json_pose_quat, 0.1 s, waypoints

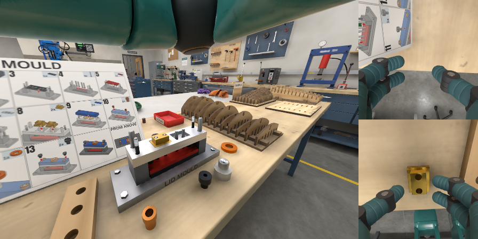R 312 108 898, 0 1 -100, 0 -100 -1, 35, tips 0 -27 146, 12 25 146, -12 26 147. L 481 251 1014, 0 1 -100, -100 -1 0, 34, tips 0 26 146, 12 -25 147, -12 -25 147. Base. Head -35 20. Camera 185 -53 1079, 77 -54 -35, -57 -82 0
{"right": {"position": [0.312, 0.108, 0.898], "rotation": [0.005, -1.000, -0.001, -0.001], "gripper": 0.035, "thumb": [0.000, -0.027, 0.146], "index": [0.012, 0.025, 0.146], "middle": [-0.012, 0.026, 0.147]}, "left": {"position": [0.481, 0.251, 1.014], "rotation": [0.003, -0.709, 0.705, 0.001], "gripper": 0.034, "thumb": [0.000, 0.026, 0.146], "index": [0.012, -0.025, 0.147], "middle": [-0.012, -0.025, 0.147]}, "base": [0.000, 0.000, 0.000], "head": [-0.609, 0.356]}

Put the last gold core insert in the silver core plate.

{"right": {"position": [0.312, 0.109, 0.889], "rotation": [0.006, -1.000, -0.006, -0.001], "index": [0.012, 0.026, 0.146], "middle": [-0.012, 0.026, 0.146]}, "left": {"position": [0.481, 0.251, 1.015], "gripper": 0.035, "thumb": [0.000, 0.027, 0.146]}}
